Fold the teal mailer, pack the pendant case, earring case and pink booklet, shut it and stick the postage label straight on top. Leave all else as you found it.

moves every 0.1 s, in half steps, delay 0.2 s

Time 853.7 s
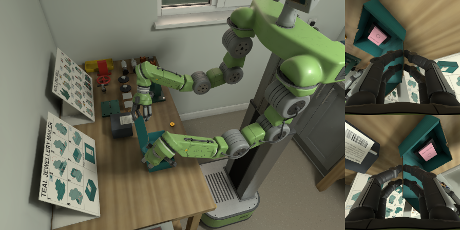C547 R465718445487589456584487448000t518495647i518507646m482506646r482493646e543692490 L479718391466588532454513412000t518507646i518494646m482493646r482507646e569692393

R534506488499560524500 L521506529490438519500
R534508488496558527500 L521508529492440525500
R534512488491554530500 L524512526491446530500
R535514492487546534500 L526516525492456535500
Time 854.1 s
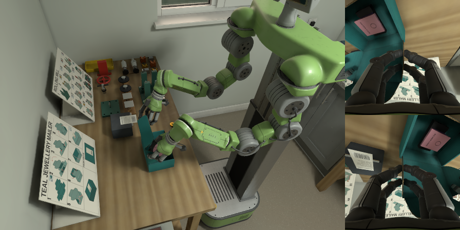C547 R471719443457586471553498415000t518495647i518508646m482506646r482493646e560699491 L483718396448585503498502400000t518507646i518494646m482493646r482507646e584699402

R536520496485534538500 L528520521493466539500
R534522500485522541500 L530524517492476543500
R532528504484512544500 L530530511490486547500
R530532509486506548500 L530534509488496549500
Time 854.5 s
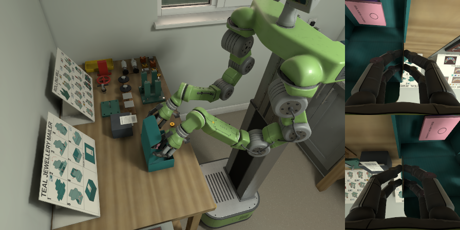C547 R477721442431570484522499402000t518495647i518508646m482506646r482493646e576706497 L488721400432570479531501405000t518507646i518494646m482493646r482507646e601706404

R528536508487502550500 L529538507487500550500
R525538508488500549500 L526540507486500548500i500512494m500512494r500490495
R521536506490498545500 L521538506486502543500
R514532504494496536500 L514534504487504534500
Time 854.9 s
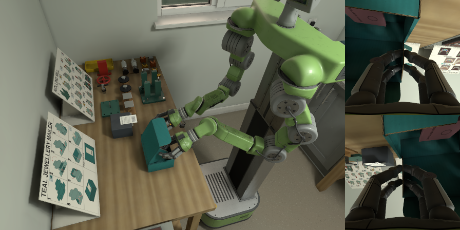C547 R483727443409538482517494402000t518495647i518507646m482506646r482493646e590711514 L494727402412537469535506407000t518507646i518494646m482493646r482506646e623711398

R508524504496496527500 L508528501489504525500
R505516503498496517500 L504520499492504515500
R503508503500496510500 L503512497495502507500
L502506499498500504500
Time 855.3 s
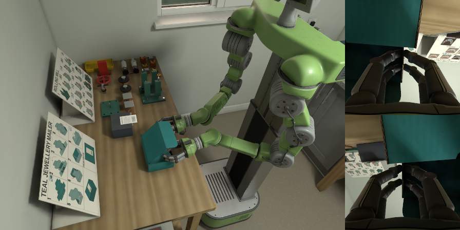C547 R485732444403515479521494402000t518495646i518508646m482506646r482493646e593713518 L496732403406515470531506405000t518507646i518494646m482494646r482507646e627713395

hold
hold
hold
hold
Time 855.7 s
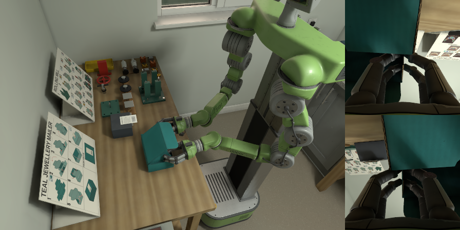C547 R486733444403513477522495403000t518495647i518508646m482506646r482493646e593713518 L496732403405512470531506405000t518507646i518494646m482494646r482507646e627713395

hold
R500498500
Lt500490495i500511495m500510495
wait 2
Rt500505498i500494498m500494498r500506498
Rt500499500i500499500m500499500r500501500
Ri500501500m500501500r500499500
Rt500499500i500502500m500501500r500498500
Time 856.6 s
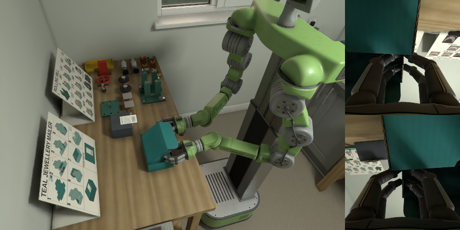C547 R485733444403513478522495403000t518494647i518508647m482506647r482493646e593713518 L496733403405512470531506405000t518507646i518494646m482493646r482507646e627713395

Rt500499499i500502499m500502499r500498499
Rt500498499i500503499m500503499r500497499
Rt500490499i500508500m500508500r500492500
Rt500485500i500512501m500512501r500488501
Rt500485500i500509501r500491501
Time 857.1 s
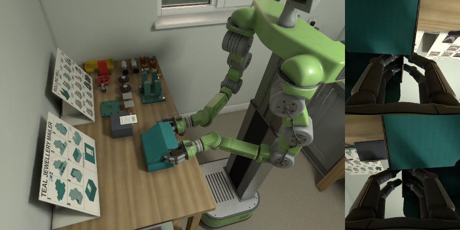C547 R485732444403513478522495403003t518491647i518510646m482509646r482490646e593713518 L496733403405512470531506405000t518507646i518494646m482493646r482507646e627713395

Rt500492500 Lm500511495r500491496
Rt501500500m500503500
Rt500504500
R515498506
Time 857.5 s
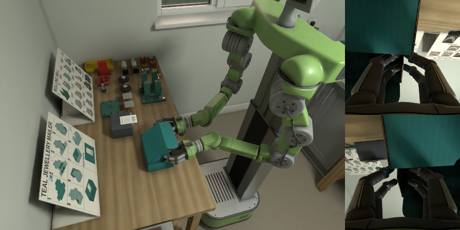C547 R485732444403513478522495403029t518475647i518520647m482520647r482480647e593713518 L496733403405512470531506405000t518507646i518494646m482493646r482506645e627713395

R543498514
R557496528503502497500
R551494549508506491500 L503498500
R529486564509516477500t500495500i500506500m500506500r500494500
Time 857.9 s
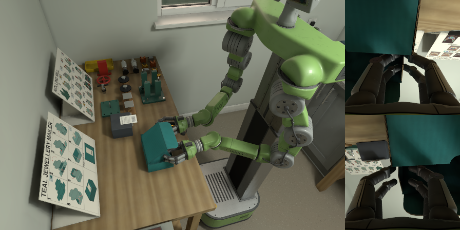C547 R491732446403513478522495403026t518479646i518521647m482521647r482479647e595711524 L496733403405512470531506405000t518507646i518494646m482493646r482506645e627713395

R504474574508526462500t500489500i500511500m500511500r500489500
R491458562497536453500t500486500i500514500m500514500r500486500 L500500500
R492442535479546450500
R499432514469554450500
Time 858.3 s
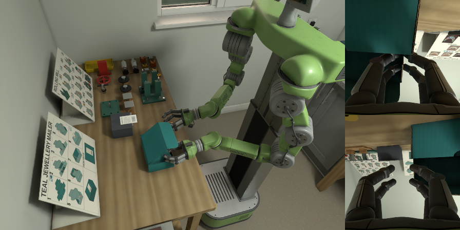C547 R496729460406533492508497400040t518471647i518528647m482528647r482472647e598706527 L497733403405512470531505405000t518507646i518494646m482493646r482506646e627713395

R499428508465556448500
R497432500465556448500
R496440485465556448500
R492454462466556450500
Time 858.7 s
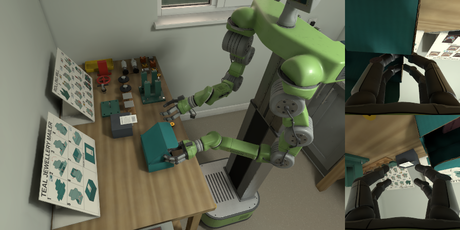C547 R496718464421561510473481406055t518464646i518535647m482535647r482465647e590707514 L497733403405512470531506405000t518507646i518494646m482493646r482506646e627713395

R489470436466554453500
R488484419467552454500e415410422 Le500502500
R490492412466550456500e422410434 Le500504500
R491494414467548457500e431412448 Le500504500
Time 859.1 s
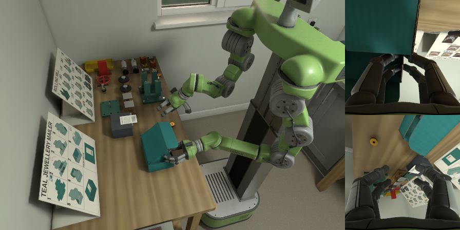C547 R495710457453587517432477430055t518464646i518536647m482536647r482464647e571697492 L497733403405512470531506405000t518507646i518494646m482493646r482506646e627713395

R495502419472542460500e440424459 Le500504500
R499508423478534467500e448444462 Le500504500
R499516430484522474500
R500518440489514481500
